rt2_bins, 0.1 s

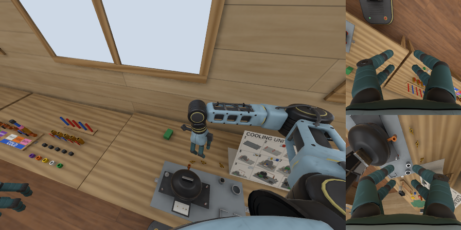R 339 -225 275, -22 -17 -96, 62 -79 0, 35, tips 19 -26 131, 19 26 131, -19 25 131, -19 -25 131. L 308 413 352, -2 -2 -100, 0 100 -2, 40, tips 18 28 131, 19 -28 131, -19 -28 131, -19 28 131. Base. Camera 130 -22 772, 67 -20 -72, -28 -96 0

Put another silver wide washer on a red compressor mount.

0 127 108 134 129 127 127 175 128 128 128 128 128 128 128 128 128 128 128 128 128 128 128 128 128 128 163 128 128 128 128 128 128 128 128 128 128 128 128 128 128 128
